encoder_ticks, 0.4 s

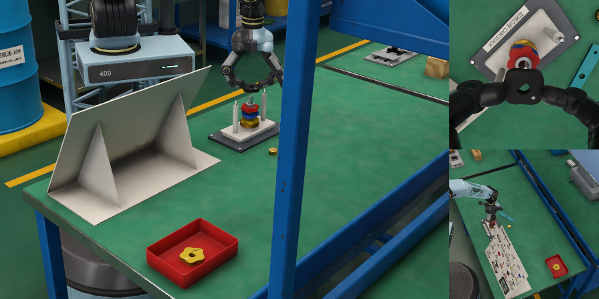R joints 2 19 44 124 -18 43 -18, 467 307 1007, -1 2 -100, 31 95 2, 36, tips 0 -31 159, 30 96 176, 0 28 160, -30 98 175. Torso joints 485. Base. Camera 1905 -309 1640, -83 31 -47, 34 94 2
2073,2266,2553,3454,1845,2540,1842,36,0,-31,159,30,96,176,0,28,160,-30,98,175,485,0,0,2048

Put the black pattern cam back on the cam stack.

2053,2279,2542,3471,1827,2512,1868,21,0,-16,151,30,95,176,0,4,148,-30,99,175,485,0,0,2048
